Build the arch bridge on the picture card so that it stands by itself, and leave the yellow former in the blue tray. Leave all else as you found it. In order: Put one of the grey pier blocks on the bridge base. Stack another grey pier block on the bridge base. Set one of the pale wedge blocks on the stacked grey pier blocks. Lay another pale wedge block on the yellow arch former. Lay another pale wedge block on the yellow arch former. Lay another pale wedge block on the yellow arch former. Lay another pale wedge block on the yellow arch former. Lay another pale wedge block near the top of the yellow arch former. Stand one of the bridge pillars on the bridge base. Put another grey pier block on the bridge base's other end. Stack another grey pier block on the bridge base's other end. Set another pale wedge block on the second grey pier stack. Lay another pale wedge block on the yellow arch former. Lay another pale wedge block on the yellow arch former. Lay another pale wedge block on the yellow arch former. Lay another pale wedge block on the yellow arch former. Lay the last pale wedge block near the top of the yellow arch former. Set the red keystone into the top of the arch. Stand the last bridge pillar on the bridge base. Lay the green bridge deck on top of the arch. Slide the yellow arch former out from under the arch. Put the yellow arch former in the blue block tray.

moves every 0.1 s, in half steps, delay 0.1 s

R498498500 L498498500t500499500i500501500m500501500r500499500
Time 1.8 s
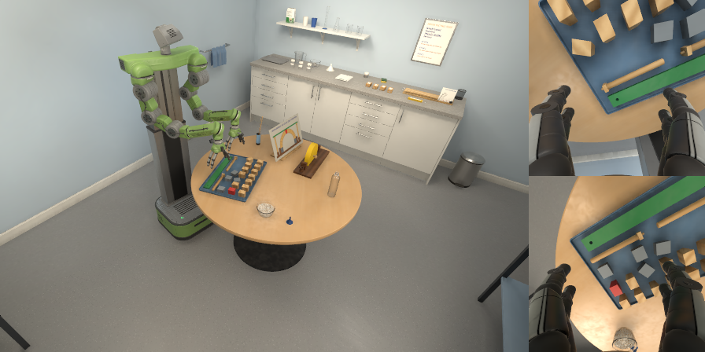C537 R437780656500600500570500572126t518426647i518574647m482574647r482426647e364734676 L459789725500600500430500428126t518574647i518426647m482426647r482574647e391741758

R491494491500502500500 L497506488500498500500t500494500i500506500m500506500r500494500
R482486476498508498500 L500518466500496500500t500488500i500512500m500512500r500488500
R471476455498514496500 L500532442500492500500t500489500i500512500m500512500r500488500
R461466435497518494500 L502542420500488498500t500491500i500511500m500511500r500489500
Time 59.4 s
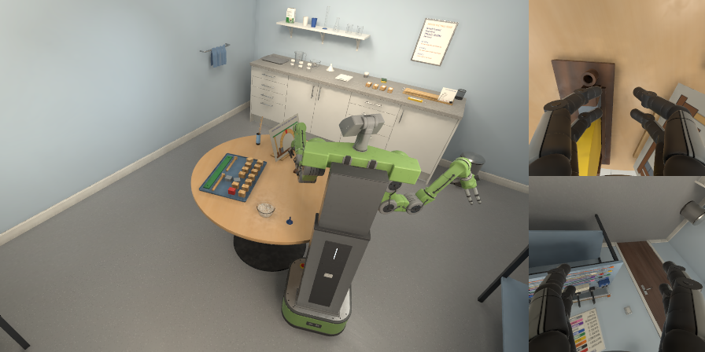C537 R808745563570571509523466591126t518426647i518574647m482574647r482426647e721763551 L574799710504600507410500544044t518530647i518470646m482470646r482530646e574759632

L399520467508496497500
L401520469508496497500
L404520472506494497500
L412518473506494497500
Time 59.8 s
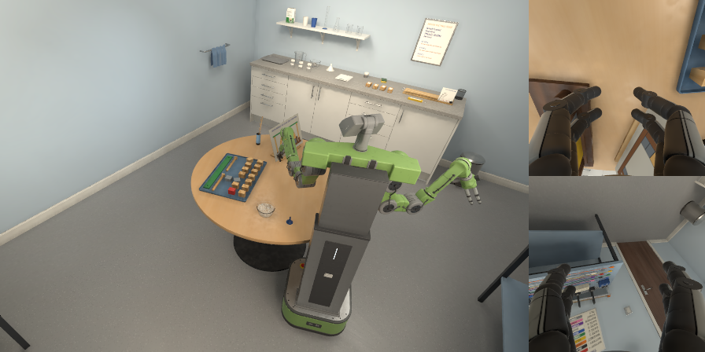C537 R808745563570571509523466591126t518426647i518574647m482574647r482426647e721763551 L552804703506599513409500541045t518531647i518470646m482470646r482531647e564766624

L430514479
L451510485504498500500
L475504491
Le496512504
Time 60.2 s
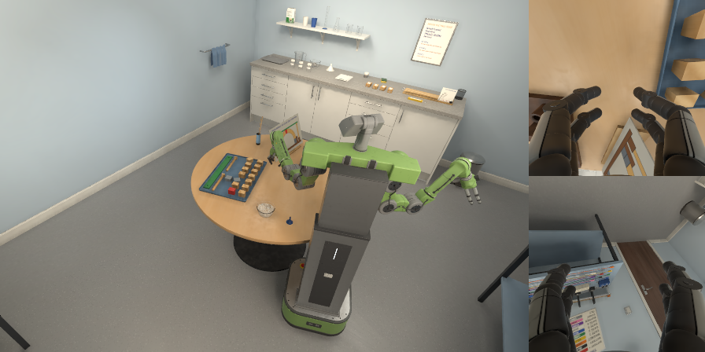C537 R808745563570571509523466591126t518426647i518574647m482574647r482426647e721763551 L538807699507598517408500538045t518531647i518470646m482470646r482531647e557769620

L498498498500500500500
hold
hold
hold
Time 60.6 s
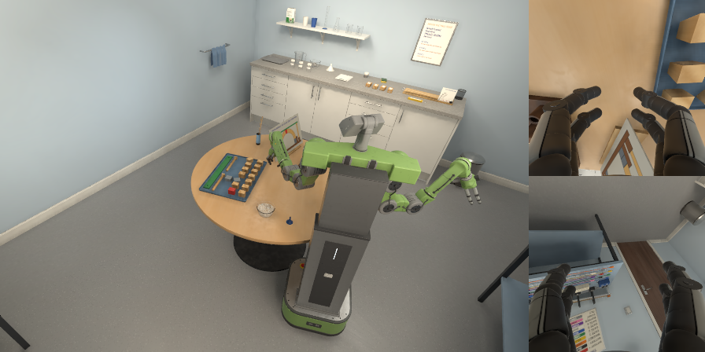C537 R808745563570571509523466591126t518426647i518574647m482574647r482426647e721763551 L536807699507598517407500538045t518531647i518470646m482470646r482531647e557770619

hold
L502500498
L502500500
hold
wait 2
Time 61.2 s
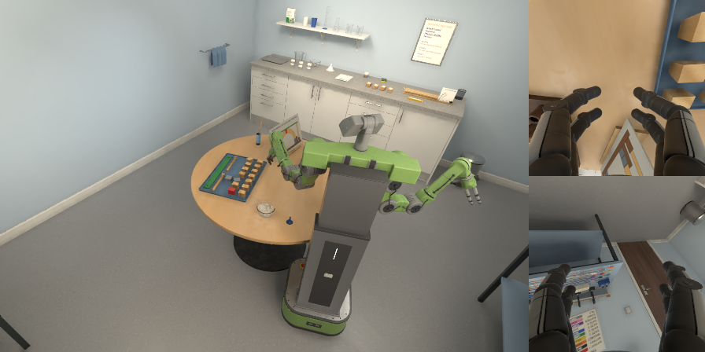C537 R808745563570571509523466591126t518426647i518574647m482574647r482426647e721763551 L537808699507598517407500538045t518531647i518470646m482470646r482531647e557770619

B498503503
B492511510
B487518516
B488517516
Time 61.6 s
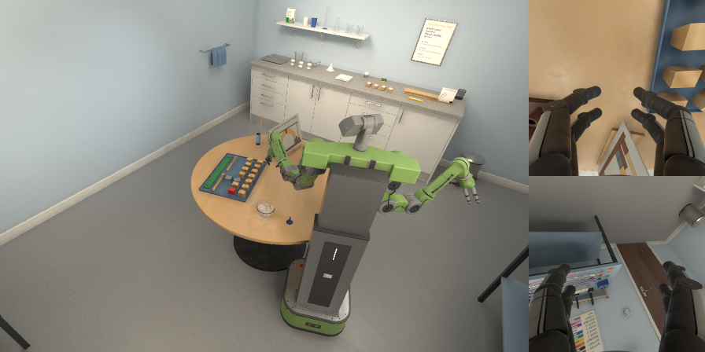C537 R806746566569571511521466592126t518426647i518574647m482574647r482426647e719763551 L532807696506598517407500536045t518531647i518470646m482470646r482531647e554770618

hold
hold
hold
hold
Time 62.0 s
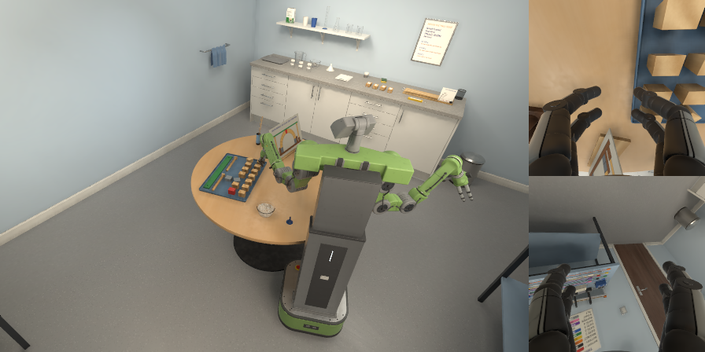C537 R799744567570571512519465592126t518426647i518574647m482574647r482426647e713763552 L522808692507598517406501534045t518531647i518470646m482470646r482531647e546770614

hold
hold
hold
hold
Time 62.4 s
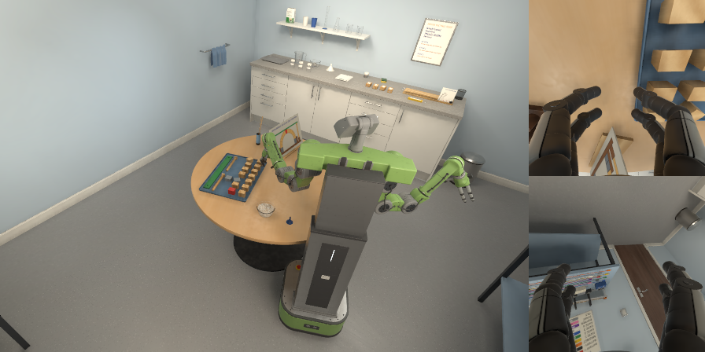C537 R800745568569571512519465592126t518426647i518574647m482574647r482426647e714763552 L524807692506598517406500534045t518531647i518470646m482470646r482531647e547770614

hold
hold
L483502492502500500500
L459506484504498498500
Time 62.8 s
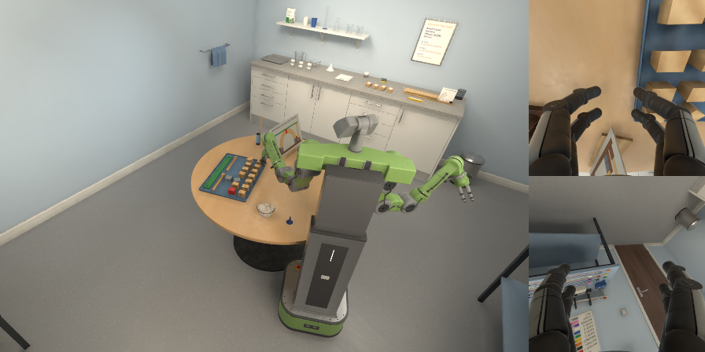C537 R801745568569571512519466592126t518426647i518574647m482574647r482426647e714763552 L523808693506598517406500534045t518531647i518470646m482470646r482531647e547770614

L436510477504496498500
L422514474506496499500
L419514471508496499500
L425514472506496499500
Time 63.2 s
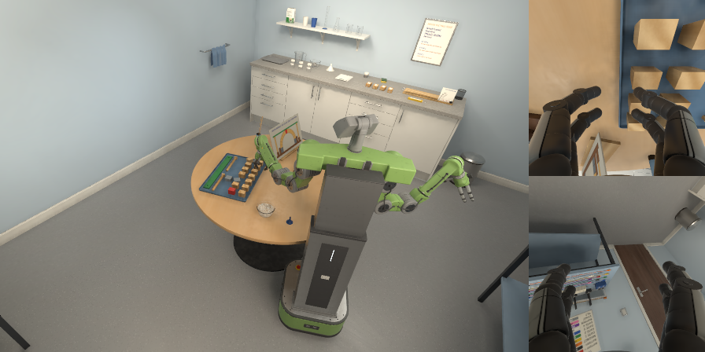C537 R800745568569571512519465592126t518426647i518574647m482574647r482426647e714763552 L509810688507597521405500532045t518531647i518470646m482470646r482531647e542772611

L440510478504496498500
L458508483504498498500
L477502492
hold
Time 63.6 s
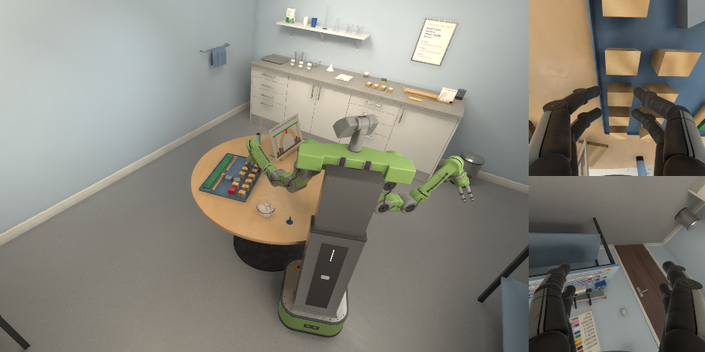C537 R800745568569571512519466592126t518426647i518574647m482574647r482426647e714763552 L498813684508597525405501530045t518531647i518470646m482470646r482531647e536772608

hold
hold
L500510498500498502500t500501500i500499500m500499500r500501500
L498522496
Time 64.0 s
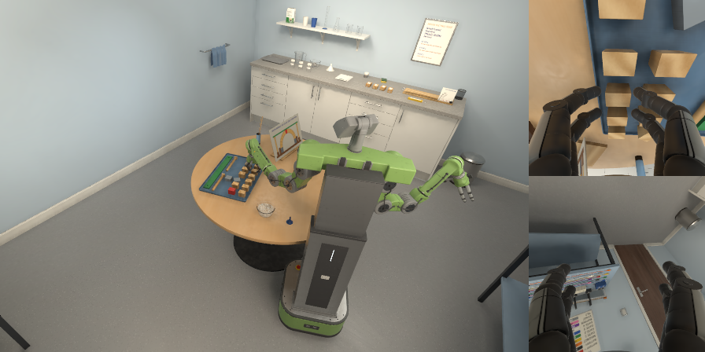C537 R800745568569571512519466592126t518426647i518574647m482574647r482426647e714763552 L498813684508597525405500530045t518531647i518470646m482470646r482531647e536772608

L498524496
L498520498
L500518500
L500518498
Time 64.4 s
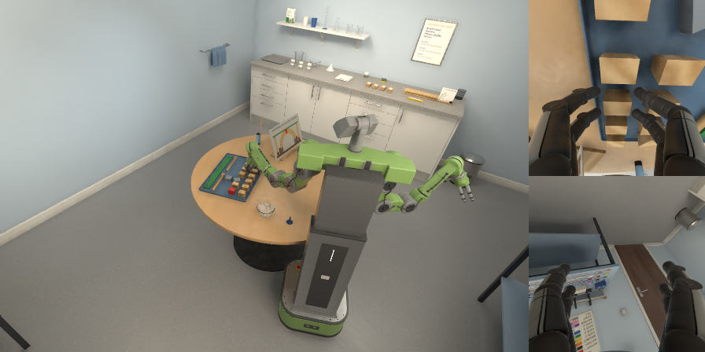C537 R800745568569571512519466592126t518426647i518574647m482574647r482426647e714763552 L497818684507597525404500529046t518531647i518469646m482469646r482531646e536774607

L500516498
L500518498
L500518498
L498516498t500497500i500502500m500503500r500497500
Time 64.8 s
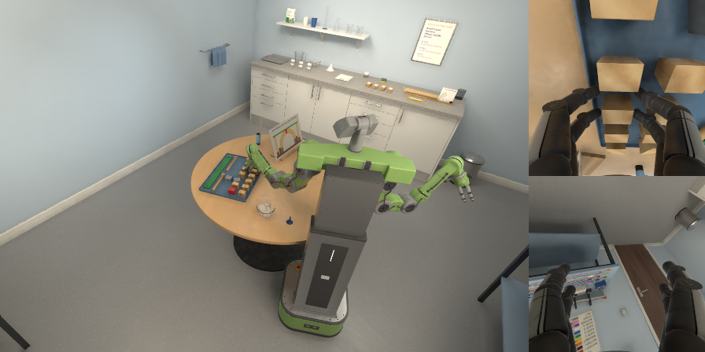C537 R800745568569571512519466592126t518426647i518574647m482574647r482426647e714763552 L498822684507597525404500529046t518531647i518469646m482469646r482532646e537775606

L498510498t500496499i500505499m500506499r500494499
L500504500t500485496i500520495m500521495r500479495
Lt500476491i500534487m500534486r500466486
Lt500479492m500534486r500466486
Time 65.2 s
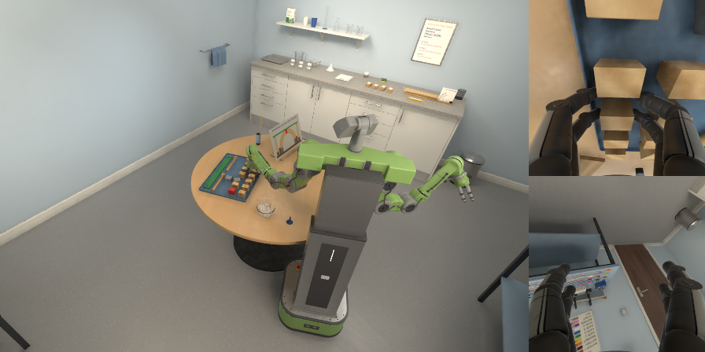C537 R800745568569571512519466592126t518426647i518574647m482574647r482426647e714763552 L497824684507597525404499529025t518522644i518480644m482472646r482528646e537776606

Lt500511504i500486505m500499501r500500501
hold
hold
hold
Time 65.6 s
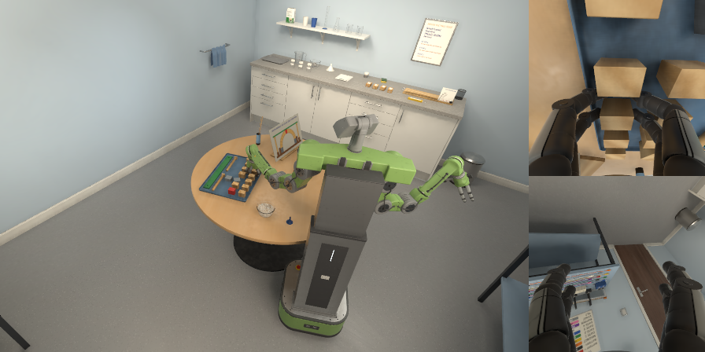C537 R800745568569571512519466592126t518426647i518574647m482574647r482426647e714763552 L497824684507597525404499529030t518525646i518478646m482471647r482529647e537776606

L500482498
L500460498500498500500m500502500
L504436500498496500500i500499500
L512430501496492500500r500497499
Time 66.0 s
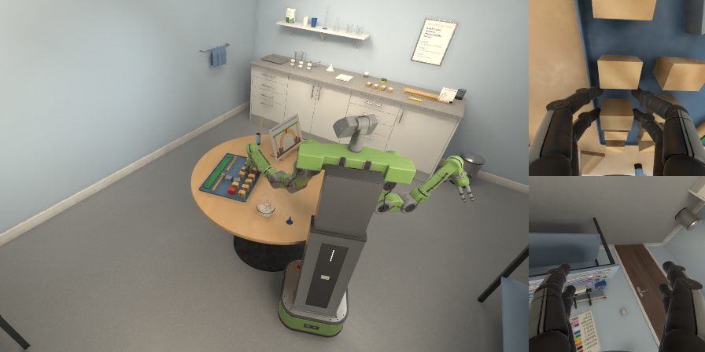C537 R800745568569571512519466592126t518426647i518574647m482574647r482426647e714763552 L497819684507597525404499528039t518528647i518473647m482470647r482530647e537775606

L523448506490480499500m500503499
L535474512484470496500
L541486514482466496500r500497499
L541490514482466496500m500503499
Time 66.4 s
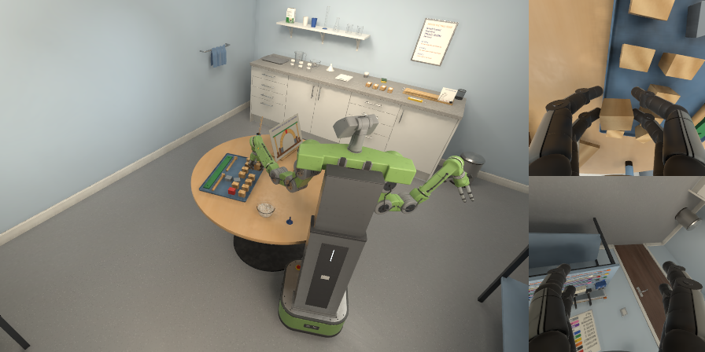C537 R800745568569571512519466592126t518426647i518574647m482574647r482426647e714763552 L503810685505598518401503512039t518528647i518472647m482471647r482529647e538770610

L541492514482466496500
L541492514482466496500m500504499r500496499
L541492512482466496500
L541492512484466496500
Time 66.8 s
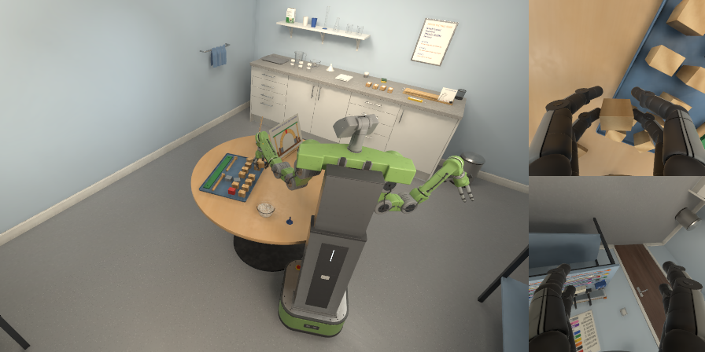C537 R800745568569571512519466592126t518426647i518574647m482574647r482426647e714763552 L512808689504600506401505486039t518528647i518472647m482471647r482529646e541764616

L541492514484466496500
L541492514482466496500
L541494512482466496500m500505499r500496500e511462533
L539494512484466496500e508466535
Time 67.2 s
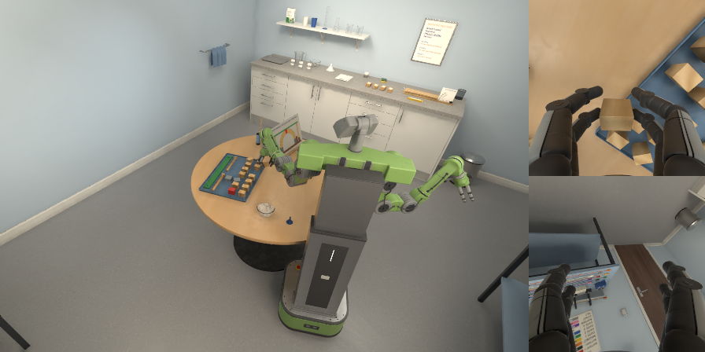C537 R800745568569571512519466592126t518426647i518574647m482574647r482426647e714763552 L521807692507600494408504461039t518528647i518472647m482471647r482529646e544756623

L541492514485466494500r500495500
L541492512485466492500m500505499r500495499
L541492512487466491500
L539492512489464489500r500495499
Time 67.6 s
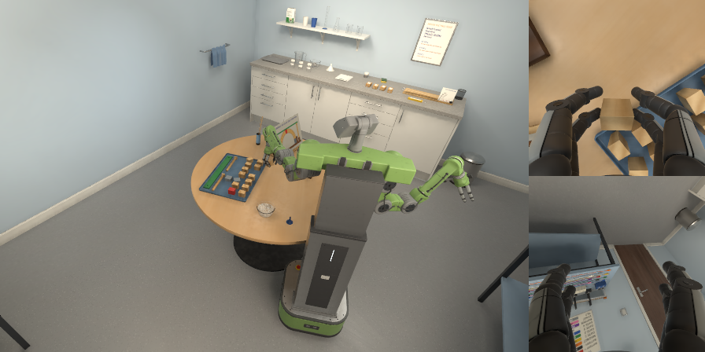C537 R800745568569571512519466592126t518426647i518574647m482574647r482426647e714763552 L530806695514598485421502439039t518528647i518472647m482471647r482529647e545747630

L537492512491464487500
L539494510492466485500m500506499r500494499e497478514
L539492510494466483500e495492512
L539492512494466483500
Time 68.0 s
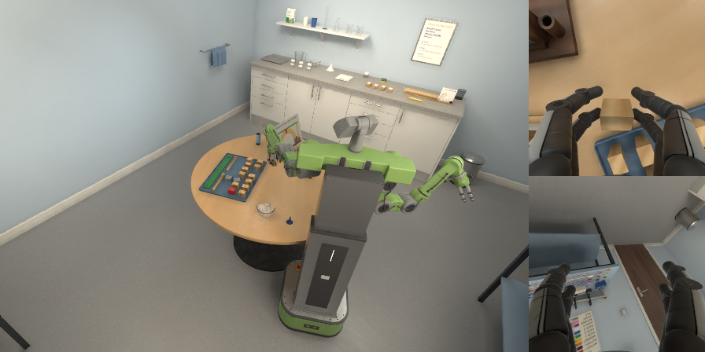C537 R800745568569571512519465592126t518426647i518574647m482574647r482426647e714763552 L539805698527595483439503421039t518528647i518472647m482471647r482529647e545740634

L537492512494466481500r500494498
L537494510494466481500
L537494508494466483500
L539492510496466483500
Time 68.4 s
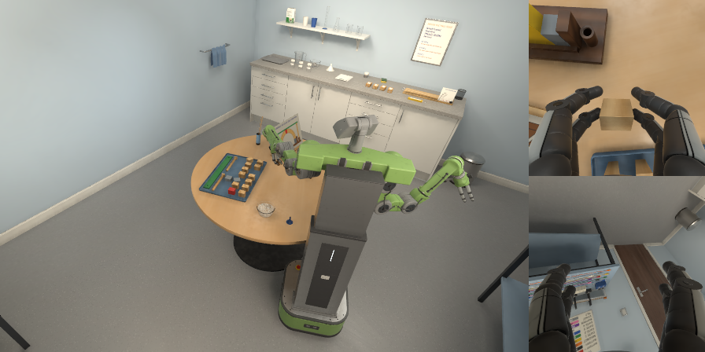C537 R800745568569571512519466592126t518426647i518574647m482574647r482426647e714764552 L547803701543590488462505408039t518528647i518472647m482471647r482528646e544738635

L539494510496466483500m500507499
L539494508494466483500r500494499
L539494508494464481500
L539494510496464481500
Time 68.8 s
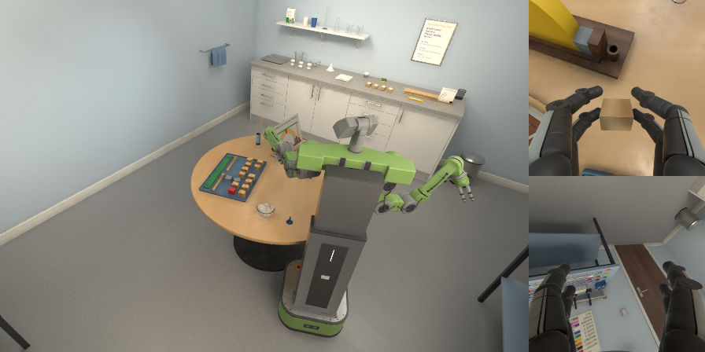C537 R800745568569571512519466592126t518426647i518574647m482574647r482426647e714764552 L556802704555583497487504401039t518528647i518472647m482471647r482529646e545738633

L539494510498466482500
L539494508500466482500r500493499
L541494508502466482500
L541494508504466482500
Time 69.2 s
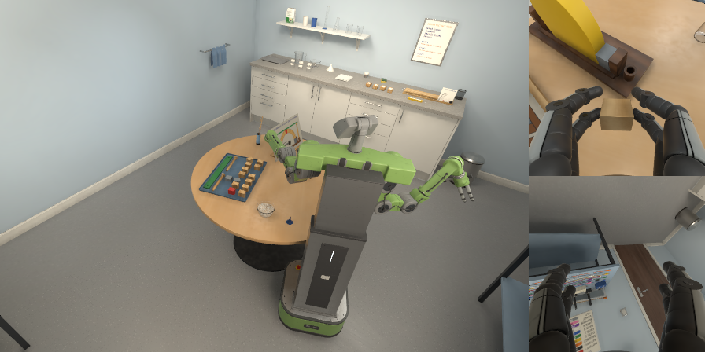C537 R800745568569571512519466592126t518426647i518574647m482574647r482426647e714764552 L565801707564576511514503401039t518528647i518472647m482471647r482529647e547742628

L541494508508466483500
L539496508510466485500m500508498
L539494508512466485500
L541494508512466483500
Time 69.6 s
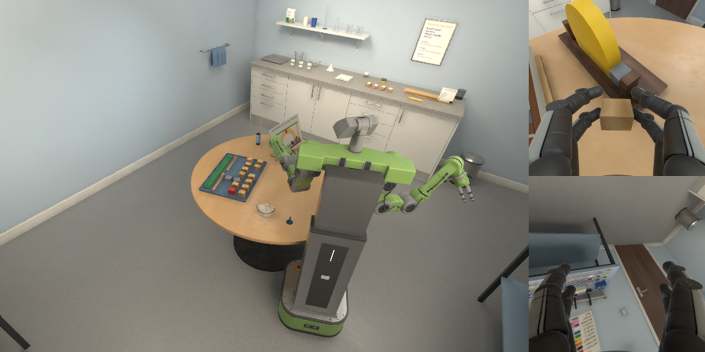C537 R800745568569571512519466592126t518426647i518574647m482574647r482426647e714764552 L574800710567567532538505408039t518528647i518472647m482472647r482529647e552750617

L541496508510466483500r500492498
L541496508510466483500
L541496508512466485500
L541496508512466485500
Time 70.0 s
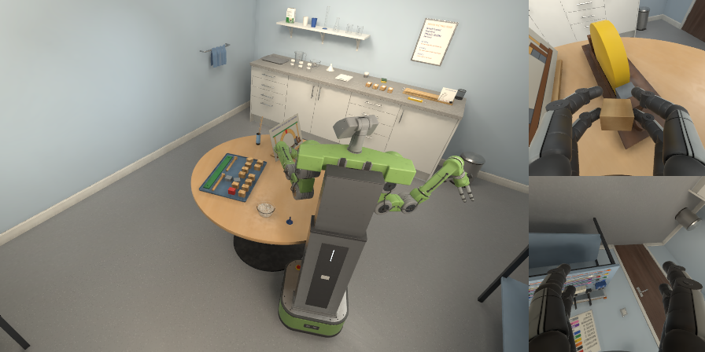C537 R800745568569571512519466592126t518426647i518574647m482574647r482426647e714764552 L583798713563556553561506421039t518528647i518472647m482472647r482529647e558758606

L541494508512466485500
L541494508512466485500
L539496508512466485500
L537496508510468485500
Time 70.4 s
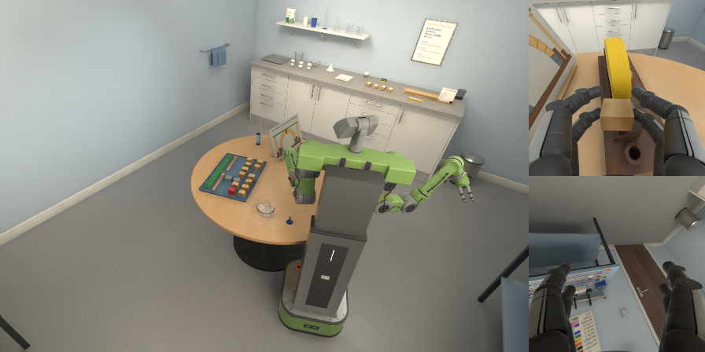C537 R800745568569571512519466592126t518426647i518574647m482574647r482426647e714764552 L592797716553546572579504439039t518528647i518472647m482472647r482529647e565763595

L529496507509476489500r500491498
L520496504507484493500
L508498501505492494500
hold
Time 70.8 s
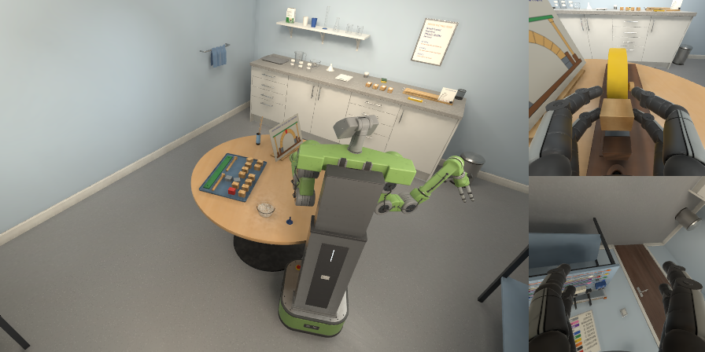C537 R801745568569571512519466592126t518426647i518574647m482574647r482426647e714764552 L597796717544538581588501452039t518528647i518472647m482472647r482529647e569765590

L498500498
L498500498500500500500
hold
hold
L500510500500500498500
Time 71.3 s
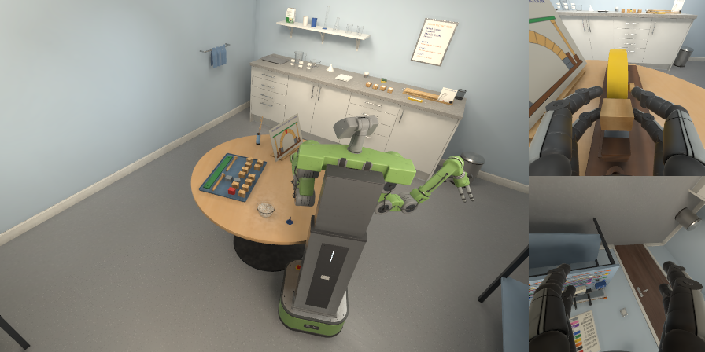C537 R801745568569571512519466592126t518426647i518574647m482574647r482426647e714764552 L597797717543537582588501453039t518528647i518472647m482472647r482529647e569766589

L500522500500500496500m500508498
L498524500
L496520498500502498500r500490498
L496516498
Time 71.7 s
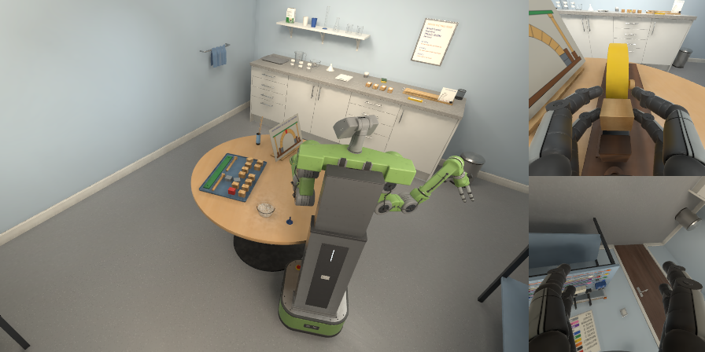C537 R801745568569571512519466592126t518426647i518574647m482574647r482426647e714764552 L598801718544537582588499453039t518528647i518472647m482472647r482529647e569768590

L496516496500500498500
L496514496
L496512496m500509498
hold
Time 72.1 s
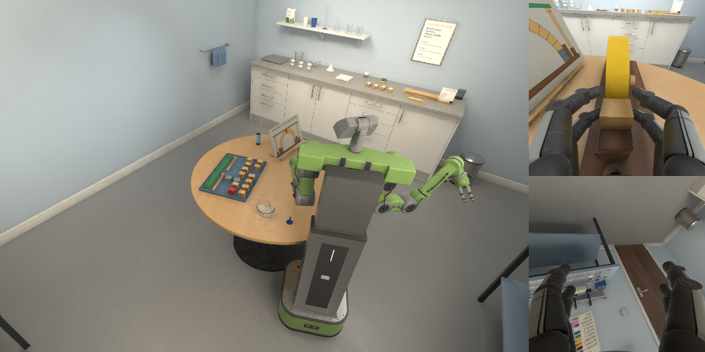C537 R801745568569571512519466592126t518426647i518574647m482574647r482426647e714764552 L597804717545536582588499452039t518528647i518472647m482471647r482528647e569769590

L498502498
L498500498
hold
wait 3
L496498498m500510498
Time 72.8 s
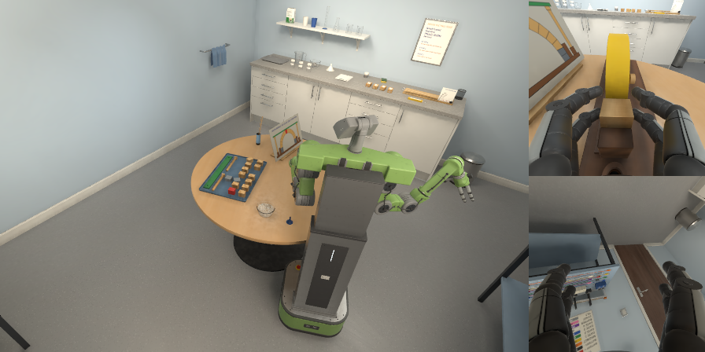C537 R801745568569571512519466592126t518426647i518574647m482574647r482426647e714764552 L597805717545536582588499452039t518528647i518472647m482471647r482528647e569770590

hold
hold
hold
Lt500506500i500495500m500504499r500496498
Lt500507500i500493500m500502499r500498498
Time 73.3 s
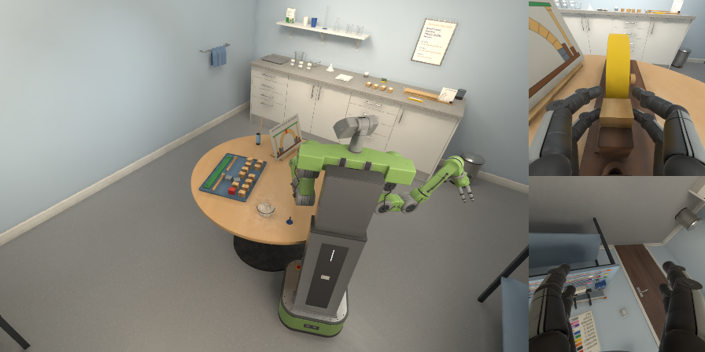C537 R801745568569571512519466592126t518426647i518574647m482574647r482426647e714764552 L597805717545536582588499452040t518528647i518472647m482472647r482528647e569770589

Li500494500m500501499r500499498
Lm500500499r500500499
Lm500499499r500501500
Lm500498500r500502500
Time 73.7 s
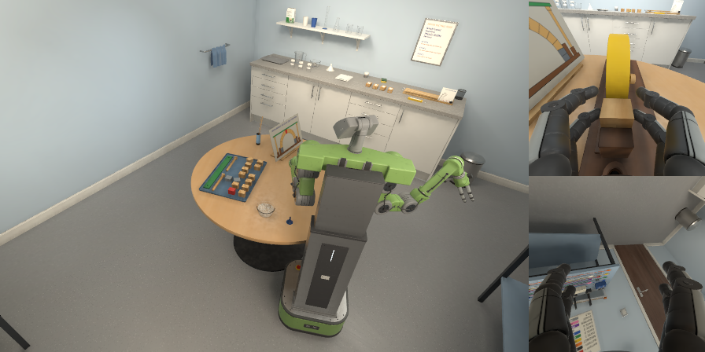C537 R801745568569571512519466592126t518426647i518574647m482574647r482426647e714764552 L597805717545536582588499452052t518534647i518466647m482470646r482530645e569770589

Lm500498500
Lm500496501r500503501
Lr500503501
Lr500503501
hold
L495492493t500502500i500498500m500497500r500503500
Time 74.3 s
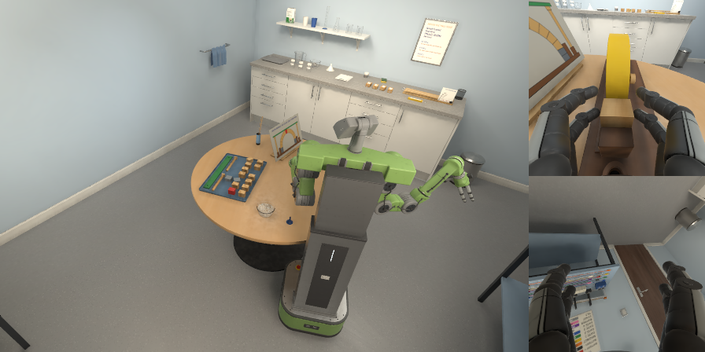C537 R801745568569571512519466592126t518426647i518574647m482574647r482426647e714764552 L597805717545536582588499452052t518534647i518466647m482466647r482534646e569770589

L488480485
L479466474
L468456464498500500500e494498463
L447466472496498502500
